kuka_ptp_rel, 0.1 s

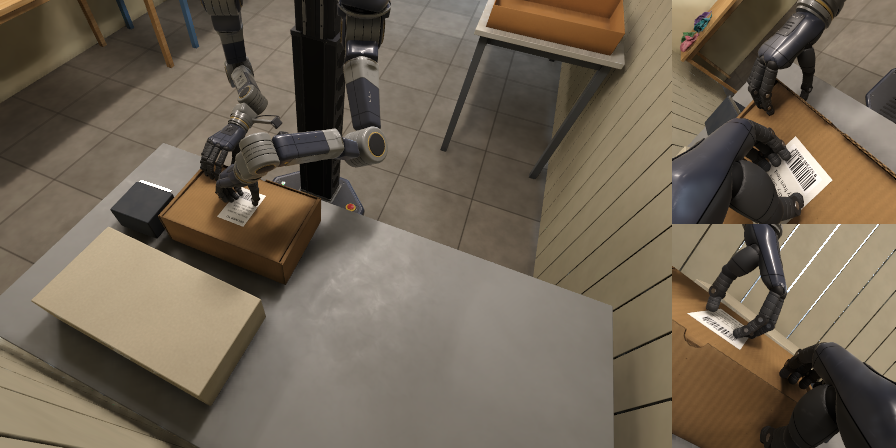R joints -28 -12 -16 114 120 50 -122, 437 -38 869, 60 2 -80, 80 2 60, 61, tips 15 9 125, 21 84 125, 4 85 125, -12 85 121, -28 87 109. L joints 23 57 -51 73 74 -97 -64, 501 80 897, 2 9 -100, 19 98 9, 40, tips 15 -19 124, 21 -74 125, 4 -74 125, -12 -75 122, -27 -77 109. Torso joints 552. Base. Camera 986 517 1642, -55 -21 -81, -40 92 4

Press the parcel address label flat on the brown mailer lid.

R: GRIP(57.0)
L: PTP_REL {A1 0.37, A2 -0.49, A3 -0.12, A4 1.05, A5 -0.14, A6 -0.17, A7 0.49}
L: GRIP(42.3)
